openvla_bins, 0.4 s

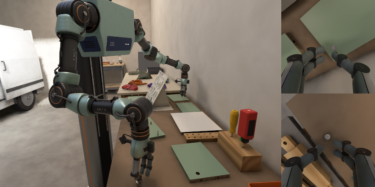R 5 279 559, 4 97 25, 46 -24 85, 20, tips 0 -19 146, 12 18 147, -12 18 146. L 384 8 1448, 4 97 26, 52 -24 82, 13, tips 0 16 146, 12 -15 147, -12 -15 147. Base. Camera 458, -4 -97 -25

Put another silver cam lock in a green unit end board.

119 129 130 129 150 134 40 128 128 128 128 128 128 128 128 128 128 128 128 128 128 128 27 128 128 128 128 128 128 128 128 128 128 128 128
